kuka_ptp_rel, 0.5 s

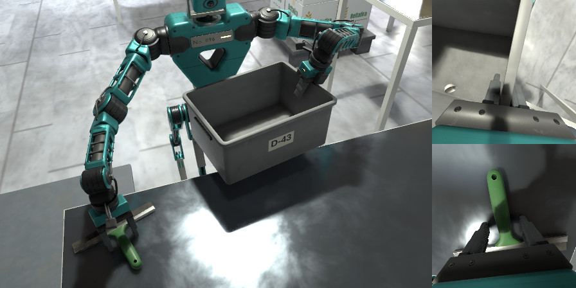R joints 70 35 -48 35 -118 82 -26, 627 -428 817, 20 7 -98, 32 -95 0, 66. L joints 73 64 -56 116 -70 106 -114, 346 239 966, -21 -24 -95, -20 96 -20, 20. Torso joints 128. Camera 1256 -281 1671, -72 17 -67, 27 96 -6

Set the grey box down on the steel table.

R: PTP_REL {A1 0.70, A2 5.08, A3 0.63, A4 10.15, A5 1.33, A6 6.31, A7 4.35}
L: PTP_REL {A1 4.89, A2 -15.33, A3 -3.27, A4 -20.62, A5 -10.47, A6 -2.54, A7 12.07}
L: GRIP(1.4)
